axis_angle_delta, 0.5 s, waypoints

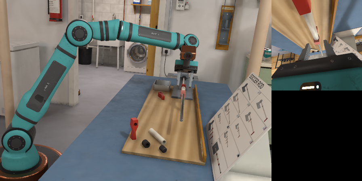R 820 249 943, 4 -57 -82, 100 6 0, 46. Camera 880 -1003 1264, -22 93 -29, 97 25 6

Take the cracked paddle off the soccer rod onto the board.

position: 0.1 -3.0 -4.2
